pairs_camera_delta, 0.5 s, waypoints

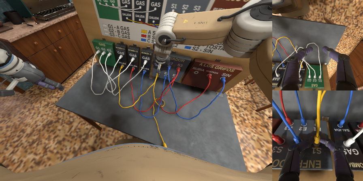R 155 -161 601, 17 10 98, -94 -27 19, 10, tips 0 -15 146, 0 11 146. L -362 -10 408, 4 40 91, -99 -14 10, 27, tips 0 22 146, 0 -22 146. Base. Head 0 54. Camera 567, 0 -58 -81

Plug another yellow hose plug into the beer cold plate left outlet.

R: position x=+4 y=-8 z=+5 rotation rx=+0.2 ry=+0.0 rz=+0.0 grip=-10 thumb thumb_x=+0 thumb_y=+29 thumb_z=-16 index index_x=+0 index_y=-39 index_z=-27 | L: position x=+0 y=+0 z=+0 rotation rx=+0.0 ry=-0.1 rz=+0.0 grip=+1 thumb thumb_x=+0 thumb_y=+0 thumb_z=+0 index index_x=+0 index_y=+0 index_z=+0 | base forward=+0 left=+0 turn_left=+0.0 | head pan=-0.1 tilt=-0.1
